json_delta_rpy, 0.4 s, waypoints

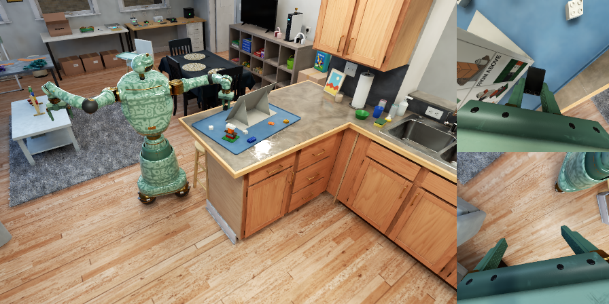R 207 -567 181, 0 0 -100, 0 100 0, 110. L 271 584 122, 0 0 -100, -60 -80 0, 31. Base. Camera 2072 34 1098, -76 24 -60, 30 95 0

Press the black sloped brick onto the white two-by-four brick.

{"right": {"position": {"x": 0.5, "y": -0.2, "z": -0.6}}, "left": {"position": {"x": 99.9, "y": -51.1, "z": 25.7}, "rotation": {"roll": 0.1, "pitch": 0.1, "yaw": 31.6}, "grip": 0.00}, "base": {"forward": -0.2, "left": 0.1, "turn_left": 0.0}}
